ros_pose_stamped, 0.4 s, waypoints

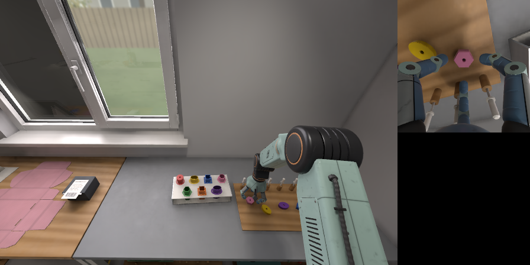R 519 -50 62, -1 1 -100, 77 64 0, 61, tips 0 -38 147, 33 19 147, -33 19 147. Base. Camera 57 213 799, 81 3 -58, 4 -100 0
pose: {position: {x: 0.5191, y: -0.0498, z: 0.0616}, orientation: {x: -0.427, y: -0.904, z: -0.002, w: 0.008}}
gripper: {position: 0.0608}
thumb: {thumb_x: 0.0000, thumb_y: -0.0385, thumb_z: 0.1466}
index: {index_x: 0.0334, index_y: 0.0191, index_z: 0.1468}
middle: {middle_x: -0.0333, middle_y: 0.0190, middle_z: 0.1466}
base: {forward: 0.0000, left: 0.0000, turn_left: 0.000}

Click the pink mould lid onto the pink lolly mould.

pose: {position: {x: 0.5190, y: -0.0503, z: 0.0490}, orientation: {x: -0.426, y: -0.905, z: -0.001, w: 0.006}}
gripper: {position: 0.0603}
thumb: {thumb_x: 0.0000, thumb_y: -0.0390, thumb_z: 0.1462}
index: {index_x: 0.0337, index_y: 0.0190, index_z: 0.1459}
middle: {middle_x: -0.0331, middle_y: 0.0194, middle_z: 0.1462}
base: {forward: 0.0002, left: 0.0000, turn_left: 0.000}
